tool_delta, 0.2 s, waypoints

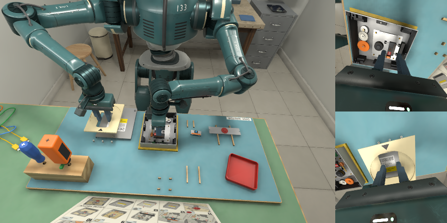R -234 553 419, 0 100 -1, -100 0 4, 30. L -11 572 386, -1 100 -1, -4 -1 -100, 30. Base. Camera 662, 3 77 64, 100 -4 0

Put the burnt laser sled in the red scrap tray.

R500500500500500500505 L500502517 B500500500
